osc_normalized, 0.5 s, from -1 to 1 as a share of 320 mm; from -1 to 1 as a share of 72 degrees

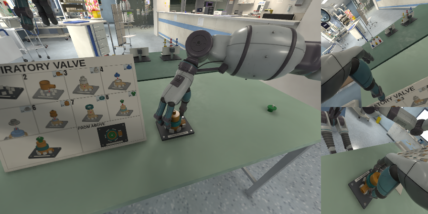R 587 -165 57, 1 0 -100, -45 89 -1, 63, tips 21 16 153, 34 99 155, 9 100 154. L 769 190 356, 0 1 -100, -100 0 0, 119, tips 21 14 152, 30 -130 154, 6 -130 154. Base. Camera 264 -23 382, 76 -21 -62, -27 -96 0

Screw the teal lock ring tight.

[-0.001, 0.002, 0.002, -0.001, 0.002, 0.693, -0.06, 0.000, 0.000, 0.000, 0.000, 0.000, 0.000, 0.000, 0.000, 0.000, 0.000, 0.000, 0.000, 0.000, 0.000, 0.000, -1.00, 0.000, 0.000, 0.000, 0.000, 0.000, 0.000, 0.000, 0.000, 0.000, 0.000, 0.000, 0.000]
